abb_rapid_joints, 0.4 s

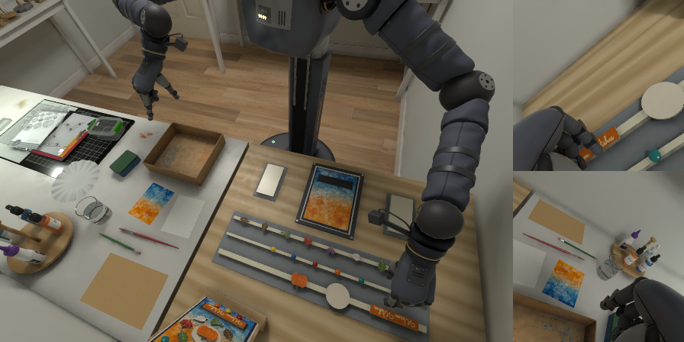R joints 78 53 -80 129 49 -86 75, 480 -166 243, 0 0 -100, 100 0 0, 65, tips 15 -8 124, 15 99 126, 6 44 74, -10 40 66, -21 39 59. L joints 7 63 -12 76 57 -45 13, 512 589 50, -1 0 -100, -96 -28 1, 25, tips 15 -19 124, 15 -75 126, 6 -44 74, -10 -40 66, -21 -39 60. Torso joints 717. Base. Camera 726 444 705, -39 -41 -83, -60 79 -11
T_ROB_R: MoveAbsJ [77.8,52.9,-79.6,129.5,49.0,-85.6,75.3], vmax, fine, tool0;
T_ROB_R: g_MoveTo 64.5;
T_ROB_R: Set_thumb [15.1,-8.3,124.2];
T_ROB_R: Set_index [15.0,99.0,125.8];
T_ROB_R: Set_middle [5.9,43.5,74.0];
T_ROB_R: Set_ring [-9.8,40.3,65.8];
T_ROB_R: Set_little [-21.1,38.7,59.4];
T_ROB_L: MoveAbsJ [7.3,63.1,-11.8,76.0,57.0,-44.6,12.6], vmax, fine, tool0;
T_ROB_L: g_MoveTo 24.6;
T_ROB_L: Set_thumb [14.9,-19.5,124.4];
T_ROB_L: Set_index [15.0,-74.6,125.8];
T_ROB_L: Set_middle [6.5,-43.6,74.1];
T_ROB_L: Set_ring [-9.6,-40.4,66.0];
T_ROB_L: Set_little [-21.4,-39.0,60.0];
Set_torso [717.4];
Set_base [0.0,0.0,0.0];

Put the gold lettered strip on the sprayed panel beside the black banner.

T_ROB_R: MoveAbsJ [77.8,52.9,-79.6,129.6,49.1,-85.6,75.4], vmax, fine, tool0;
T_ROB_R: g_MoveTo 64.8;
T_ROB_R: Set_thumb [14.9,-7.5,124.5];
T_ROB_R: Set_index [14.7,102.7,124.4];
T_ROB_R: Set_middle [5.9,43.5,74.1];
T_ROB_R: Set_ring [-9.9,40.4,65.2];
T_ROB_R: Set_little [-20.9,38.8,59.5];
T_ROB_L: MoveAbsJ [23.6,55.2,-16.3,55.0,61.2,-43.0,-5.7], vmax, fine, tool0;
T_ROB_L: g_MoveTo 24.5;
T_ROB_L: Set_thumb [15.0,-19.4,124.4];
T_ROB_L: Set_index [15.1,-74.8,125.3];
T_ROB_L: Set_middle [6.5,-43.6,73.6];
T_ROB_L: Set_little [-20.9,-38.6,59.7];
